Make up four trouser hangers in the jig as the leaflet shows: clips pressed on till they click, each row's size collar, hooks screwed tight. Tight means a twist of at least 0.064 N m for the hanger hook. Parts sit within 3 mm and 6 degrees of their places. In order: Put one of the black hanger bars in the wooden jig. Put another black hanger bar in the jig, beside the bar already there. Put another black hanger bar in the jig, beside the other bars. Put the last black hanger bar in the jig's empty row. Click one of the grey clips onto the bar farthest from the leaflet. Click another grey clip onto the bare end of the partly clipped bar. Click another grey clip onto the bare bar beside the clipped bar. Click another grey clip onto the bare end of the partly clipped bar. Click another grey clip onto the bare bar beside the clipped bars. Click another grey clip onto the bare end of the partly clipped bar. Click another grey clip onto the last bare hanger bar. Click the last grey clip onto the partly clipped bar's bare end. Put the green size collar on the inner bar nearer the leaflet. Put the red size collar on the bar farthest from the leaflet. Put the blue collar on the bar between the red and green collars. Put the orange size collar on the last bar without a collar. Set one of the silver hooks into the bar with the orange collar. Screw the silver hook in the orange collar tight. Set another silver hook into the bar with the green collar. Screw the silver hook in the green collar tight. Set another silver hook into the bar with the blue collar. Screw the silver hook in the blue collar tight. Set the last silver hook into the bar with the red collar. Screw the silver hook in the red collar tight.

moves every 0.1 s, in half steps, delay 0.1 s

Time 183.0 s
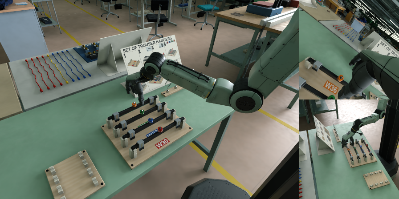C539 R486643430500600500440500580095t520494649i525621650m505593647r484573638e586596374

Rm500520500
Ri501502500m500511500r501513498
Rt500499500
R504500504t500507502i500493502m500497500r500498500
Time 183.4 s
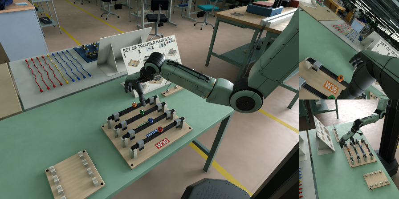C539 R486643430500600500440500580115t519487647i527625649m505624650r484624646e586596374

R521500519t500511501i500489501m500491499r500493500
R543500538t500514501i500488501m500489500r500490500
R566502558t500512500i500490499m500489500r500489500
R581500575502500500500t500510500i500491500m500490500r500489500
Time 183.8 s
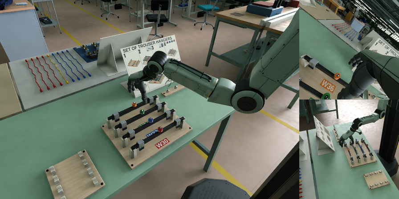C539 R491643434500600500440500580099t519498649i527615650m505617650r484619645e589597374

R591502581502500500500t500510500i500490500m500489500r500489500
R591500583502500502500t500511500i500490500m500489500r500489500
R593500583504500502500t500512500i500489500m500489500r500489500
R593502583t500510500i500489500m500489500r500489500
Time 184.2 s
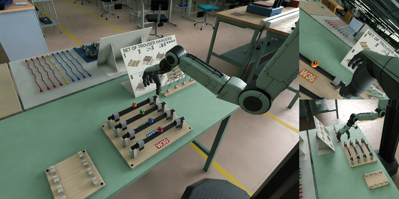C539 R510643452499600501439499579074t519510649i527602650m506604650r484605645e597598374

R593502583504502500500t500509500i500489500m500489500r500489500
R591500583506502502500t500508500i500494500m500489500r500489500
R591500583t500507500i500495500m500495500r500495500
R593500583504500500500t500502500i500496500m500496500r500495500
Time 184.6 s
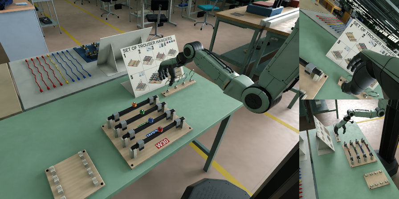C539 R533644473497600504440495580047t519523649i527589650m506588650r484590645e602598377

R593502583504500500500t500498500i500499500m499500500
R591502583504502500500t500502499i500497499m500497499
R591500583504502500500t500501500i500499500m500499500
R591498583t500502500i500498500
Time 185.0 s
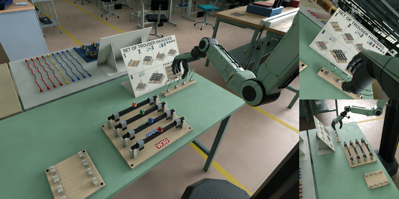C539 R552644489496600505440493579044t519524649i527587650m505587650r484586645e603597384

R587500579502500500500t500505500i500497500m500499500
R578500569t500501500i501500500m500499500
R556500550i500501500m499500500
R535500531m500501500
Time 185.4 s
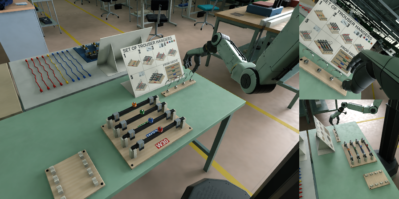C539 R571644506495600506439492579037t519528648i527584650m505585650r484586645e606594397

R516500513
hold
hold
hold
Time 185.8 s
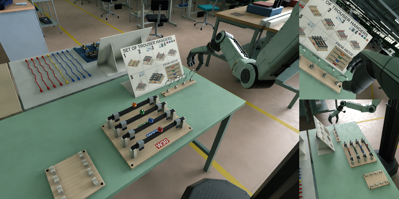C539 R575644511495600507440492579040t519527649i527586650m505586650r484586645e607593400

hold
R496520504500500502500t500502500i500498500m500498500r500498500
R494544506t500505500i500495500m500496500r500495500
R496572504m500496500
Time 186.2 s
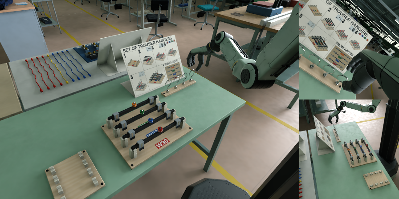C539 R575646511495600507440491579040t519527649i527585650m505586650r484586645e607592400

R498588502t500504500i500495500m500496500r500495500
R500578500502502500500t500504500i500495500m500496500r500495500
R500558500i500495500m500496500r500495500
R500540498502500500500t500504500i500495500m500496500r500495500
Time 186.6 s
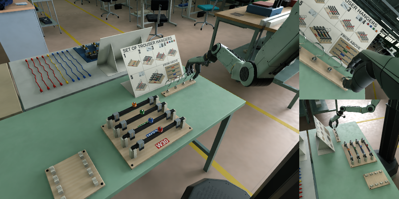C539 R575663512495600506440492580028t519532649i527579650m505581650r484580645e606592403

R500526498t500504500i500495500m500496500r500495500
R500512498t500504500i500495500m500496500r500495500
Rt500504500i500495500m500496500r500495500
R500500500t500504500i500495500m500495500r500495500
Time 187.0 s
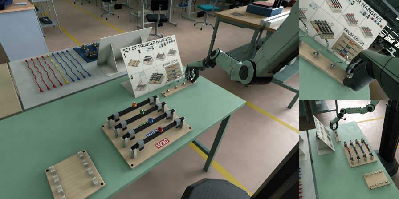C539 R574669512494600507440491580018t520537649i527573650m505576650r484573645e606591404

Rt500504500i500495500m500495500r500495500
Rt500502500i500494500m500495500r500495500
Rt500499500i500500499m500495500r500495500
Ri500500499m500495500r500495500
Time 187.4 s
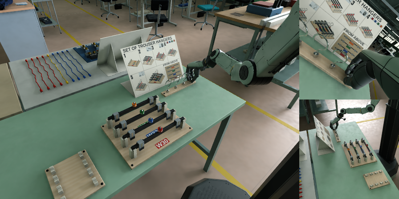C539 R574669512494600507440491580011t519540649i527569651m505570650r484567646e606591404

Rt500504499i500496499m500500499
Rt501510498i500492499
Rt501512497i500491498m500500499
Rm500498499
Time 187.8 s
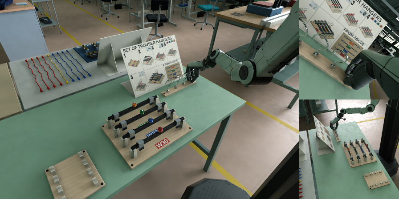C539 R574669512495600507440491580009t519540649i527567651m505569649r484562646e606591404

Rt501508498i499494498
Rt501509498i499493498m500497499
hold
R500496500
